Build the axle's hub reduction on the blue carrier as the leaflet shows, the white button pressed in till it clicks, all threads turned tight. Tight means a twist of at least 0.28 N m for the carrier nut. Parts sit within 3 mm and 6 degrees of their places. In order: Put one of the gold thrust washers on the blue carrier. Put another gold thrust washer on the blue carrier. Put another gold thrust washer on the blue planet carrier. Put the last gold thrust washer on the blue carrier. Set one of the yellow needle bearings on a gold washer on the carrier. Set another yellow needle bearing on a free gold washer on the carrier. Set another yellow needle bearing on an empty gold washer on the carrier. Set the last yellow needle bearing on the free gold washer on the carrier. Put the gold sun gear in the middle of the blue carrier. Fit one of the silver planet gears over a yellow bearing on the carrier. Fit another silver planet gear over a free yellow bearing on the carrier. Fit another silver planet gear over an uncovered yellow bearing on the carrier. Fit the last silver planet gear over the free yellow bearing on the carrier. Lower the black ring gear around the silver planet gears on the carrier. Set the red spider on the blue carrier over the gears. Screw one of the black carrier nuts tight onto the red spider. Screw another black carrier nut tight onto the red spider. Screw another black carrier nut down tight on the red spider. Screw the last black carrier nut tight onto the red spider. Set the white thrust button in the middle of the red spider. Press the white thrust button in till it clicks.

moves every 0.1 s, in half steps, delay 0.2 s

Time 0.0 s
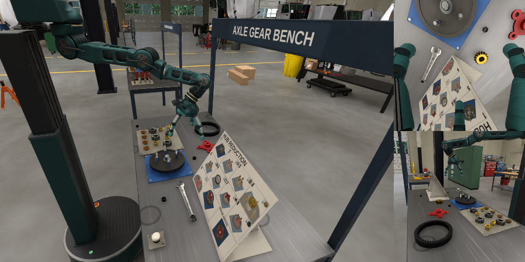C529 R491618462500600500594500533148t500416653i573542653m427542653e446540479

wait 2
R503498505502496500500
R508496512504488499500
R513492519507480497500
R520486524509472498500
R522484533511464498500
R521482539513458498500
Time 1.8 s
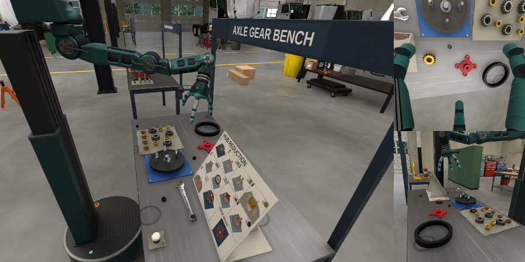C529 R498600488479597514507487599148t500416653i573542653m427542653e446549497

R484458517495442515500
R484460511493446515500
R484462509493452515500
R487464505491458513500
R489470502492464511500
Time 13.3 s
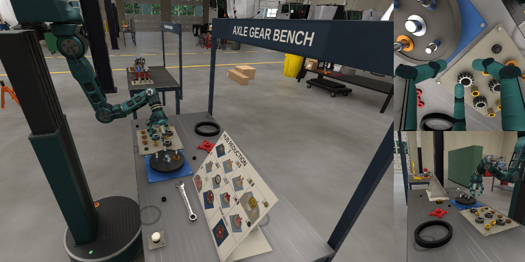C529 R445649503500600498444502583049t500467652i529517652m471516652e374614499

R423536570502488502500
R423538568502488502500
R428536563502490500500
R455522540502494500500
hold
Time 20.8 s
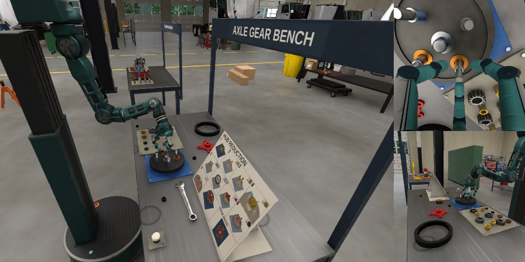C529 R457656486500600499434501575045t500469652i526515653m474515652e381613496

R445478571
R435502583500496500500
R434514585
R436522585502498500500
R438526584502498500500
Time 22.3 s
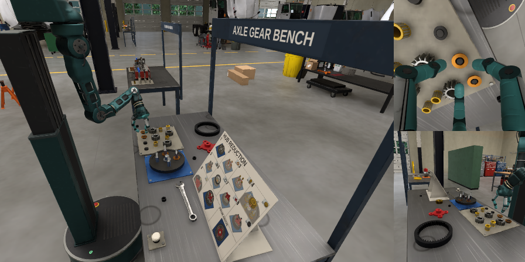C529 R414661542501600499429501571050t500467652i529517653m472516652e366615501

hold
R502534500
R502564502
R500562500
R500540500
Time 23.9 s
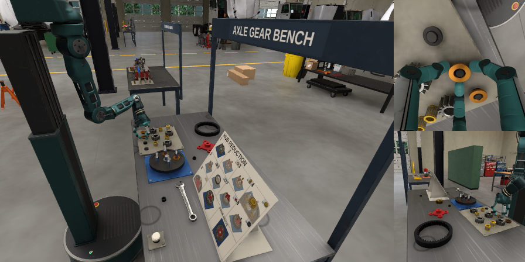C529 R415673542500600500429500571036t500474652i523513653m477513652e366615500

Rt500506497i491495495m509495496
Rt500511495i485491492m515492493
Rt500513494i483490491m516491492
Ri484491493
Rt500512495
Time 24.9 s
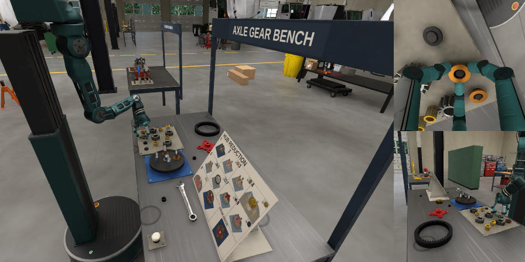C529 R415673542500600500429500571032t500476652i521512652m479512652e366615500

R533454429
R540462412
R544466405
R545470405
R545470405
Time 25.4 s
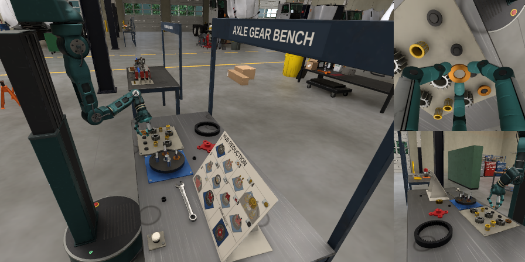C529 R421660529500600500429500571032t500476652i521512652m479512652e363615495

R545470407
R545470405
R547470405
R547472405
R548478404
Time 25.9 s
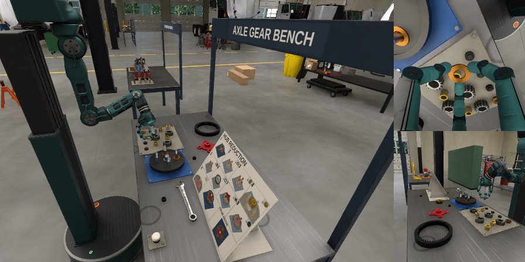C529 R433652503500600500429499571032t500476652i521512652m479512652e362615494

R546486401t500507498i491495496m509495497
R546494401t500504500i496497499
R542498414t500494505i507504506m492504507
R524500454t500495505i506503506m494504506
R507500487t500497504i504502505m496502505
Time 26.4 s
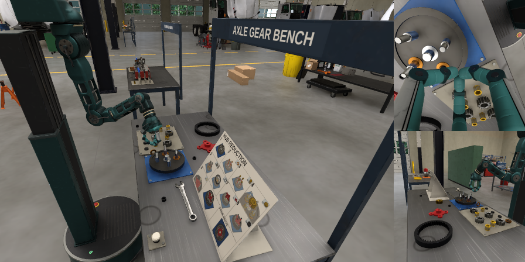C529 R447647474500600500429500571001t500489648i507504647m493504646e375614493

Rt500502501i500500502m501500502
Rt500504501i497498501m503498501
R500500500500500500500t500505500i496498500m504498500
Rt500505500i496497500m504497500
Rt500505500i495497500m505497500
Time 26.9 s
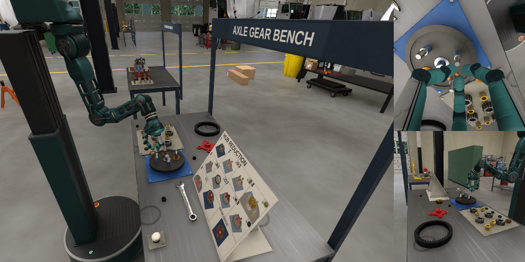C529 R448647471500600500429500571009t500487653i510506653m489506653e375614492

R499500504500498500500t500498500i502501500m499501500
R487500532500482500500t500491500i508505500m493504500
R473500566500462500500t500486499i513507499m488507499
R465500585500450500500t500483500i516509500m485509500
R465502585500446500500t500486500i514508500m486508500
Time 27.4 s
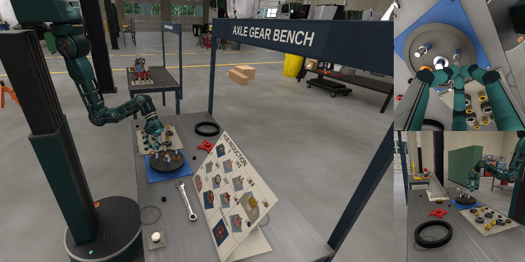C529 R447647475500600500423500564011t500486653i511507653m489507652e371615494

R468514579502448500500t500491500
R471530574502450500500
R479554555502460500500
R487576536502472500500
R493562517502484500500
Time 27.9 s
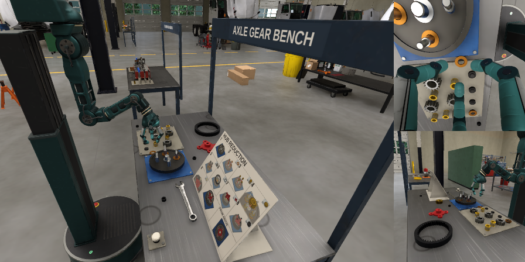C529 R439650495500600499403500525045t500469652i527515653m474515652e360615494

R497526505
R500504500500500498500
hold
hold
R498532500
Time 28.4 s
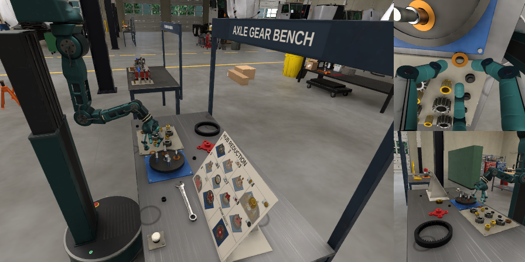C529 R437662500500600500401500511046t500469652i527516653m473516652e355615494

R498562502
R500560502
R500542502
R500520500
R500506500
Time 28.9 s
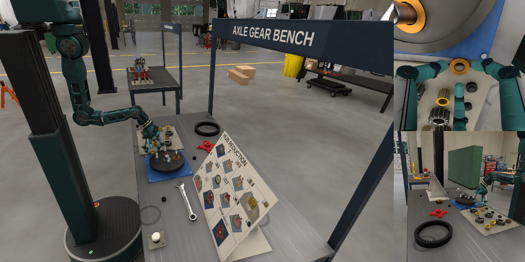C529 R437672500500600500401500512046t500469652i527516653m473516652e354615493

Rt500504500i496498500m504498500
hold
Rt500504500
Rt500504500i496498500m503498500
Rt500504500m503498500
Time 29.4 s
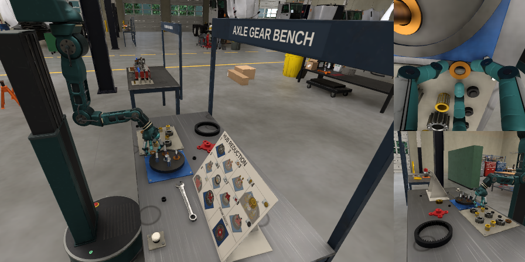C529 R437673500500600500401500512040t500472652i525514652m475514652e354615493

Rt500504500i497498500
Rt500504501i497498501m503498501
Rt500500501m503498501
Rt500499500i501501501m503498501
Rm504497500
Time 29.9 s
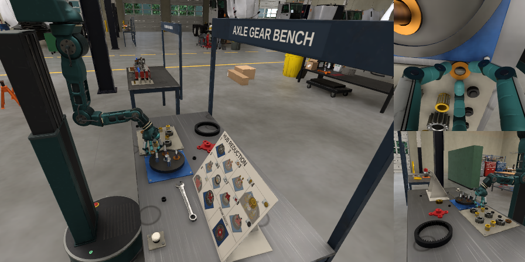C529 R437673500500600500401500512033t500477653i522513652m478512652e354615493

Rm505497500
Rt500504499i496498499m503498499
Rt500507498i492495497m507496497
hold
hold
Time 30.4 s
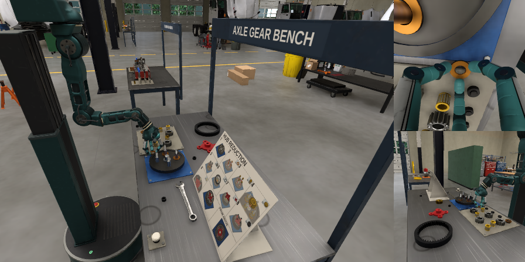C529 R437673500500600500401500511030t500477652i522513652m482510652e354615493

Rt500505498i492496497
Rt500504498i493496497m506497497
Rt500504499i491495497m507496497
Rt500505498i490494496m508495496
R500492500t500506498i489494496m509495496
R500466500i488493495m510494495
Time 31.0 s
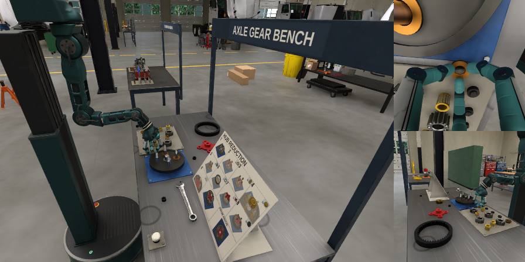C529 R437673500500600500401500512023t500482651i520511651m484509651e354615493

R503434495500508500500t500508496i487493494m511493494
R505414485500520500500i487492493m512493493
R512410470500532500500t500510495i486492493m513492493
R520414451500538500500
R528434432500540502500
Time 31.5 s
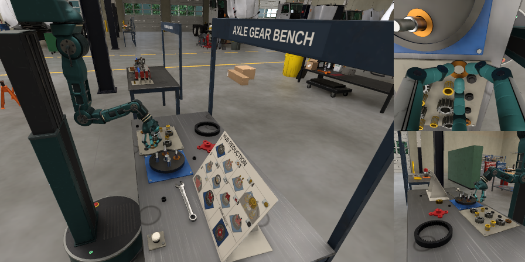C529 R438656497501600500403501525022t500481651i518510651m484509651e357615494

R535462417500542502500
R539484406500544502500
R540494402500542500500
R530498422498532500500
R515500464
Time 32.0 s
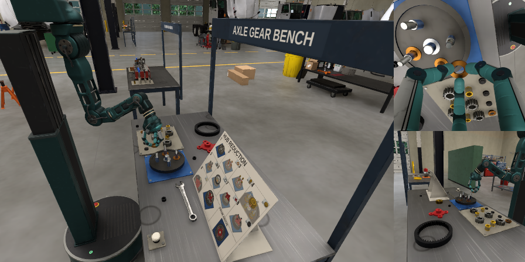C529 R447647474500600501420499560022t500481651i518510651m484509651e373614493

R504500493
hold
hold
R500500502500500500500
R500504500
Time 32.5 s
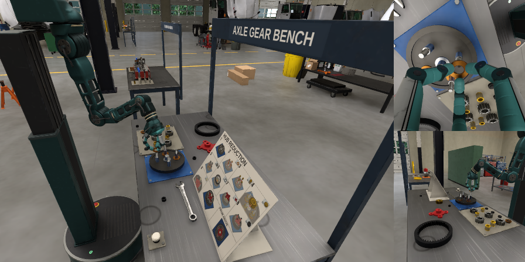C529 R449646469500600500424500565022t500481651i518510651m484509651e376614492

R500526502500500498500
R499550504
R497552504498500498500
R498544502
R500536502
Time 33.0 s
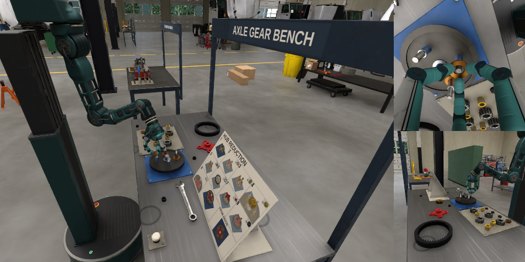C529 R449655470501600500424501565022t500481651i518510651m484509651e372615493

R502532500
R500532500
R500528502
R498516502t500505497i492495495m508495495
Rt500496499i501501499m498501499
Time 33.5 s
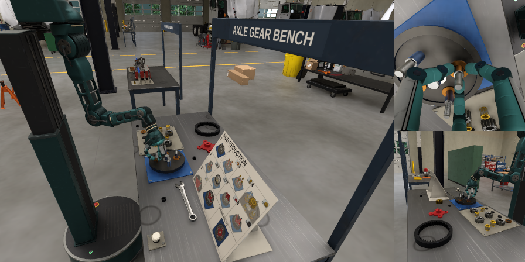C529 R449664470501600500424501565022t500481651i518510651m484509651e370615493

Rt500490501i507504501m491505501
Rt500489502i509505502m489506502
Rt500492502
Rt500497501i504502501m496502501
hold
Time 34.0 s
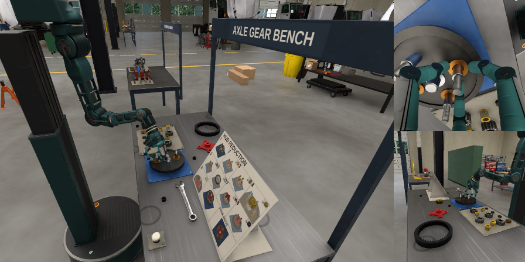C529 R449664470501600500424501565041t500470653i525514652m475514652e370615493

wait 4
R500468500
R500436502t500498500i502501500m498501500
R496426511i503502500m497502500
R488434528
R474454558
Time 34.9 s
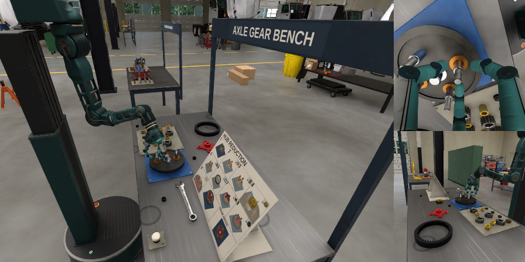C529 R449655470502600499424502565045t500469653i527515653m474515653e371615493

R462480586500498502500
R456498599
R455506601502498500500
R456512599502498500500
R456516597502498502500
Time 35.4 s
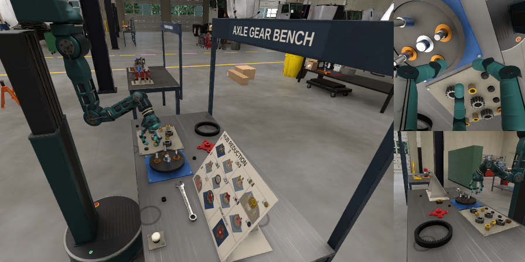C529 R440648490501600499423502564049t500468653i529517653m471517653e364615495

R456520599502498502500
R458522600502496502500
R458522600
R455520601
R455520601502498500500
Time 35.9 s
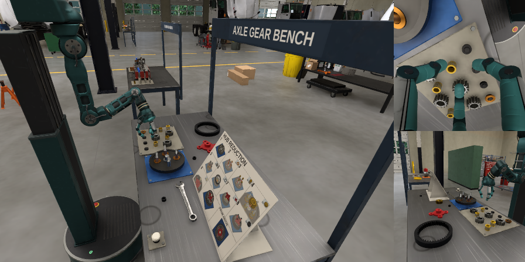C529 R429652514501600499422502562049t500468653i529517653m471517653e361615494

R458522600
R458522598502498502500
R458520600
R457520602502496502500
R459518594
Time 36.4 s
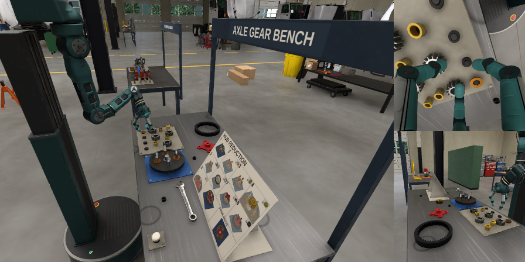C529 R417657541501600499421502561049t500468653i529517653m471517653e366615500

R474512558
hold
hold
hold
hold
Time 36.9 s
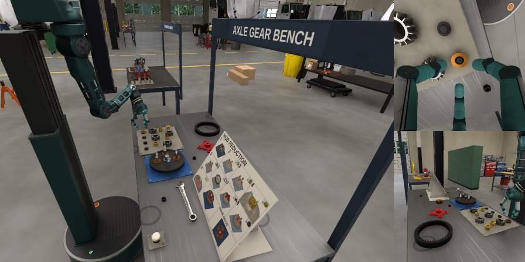C529 R409661559501600499420501560049t500468653i529517653m471517653e369613510

R500532500
R500564500
R500562498
R500540498
R500520498
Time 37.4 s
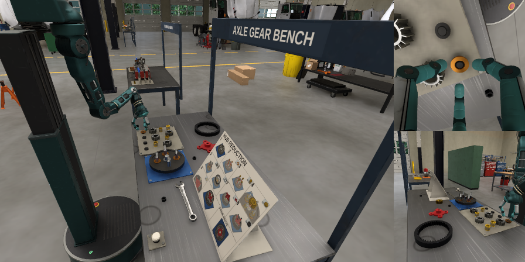C529 R409668559500600499420500560049t500468653i529517653m471517653e368614509

hold
hold
Rt500504500i497498500m503498500
Rt500506500i495497500m505497500
Rt500506500
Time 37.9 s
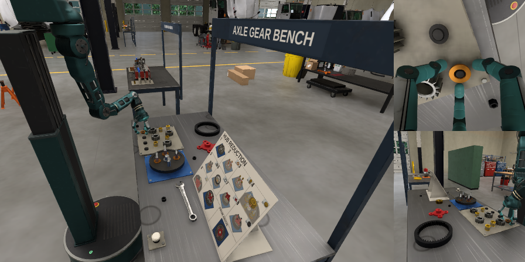C529 R409673559500600500420500560048t500469653i528516653m472516653e368614509

Rt500506500i495497500m505497500
Rt500506500i495497500m505497500
Rt500506500i495497500
Rt500503498i496498498m503498498
Rt500508496i490494495m510494495
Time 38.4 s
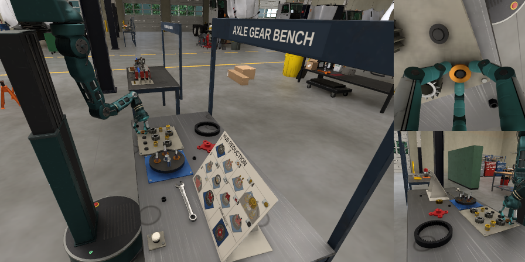C529 R409673559500600500420500560035t500476654i523513653m477513653e368614509

Rt500512494i484491492m516491492
Rt500514494i483490492m517490492
hold
hold
hold
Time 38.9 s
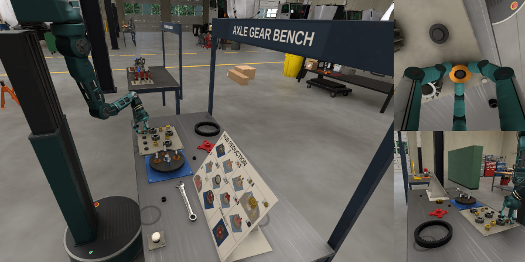C529 R409673559500600500420500560032t500477652i521512652m478512652e368614509

hold
R500472498
R506448489
R522446464
R535456436
R545466419
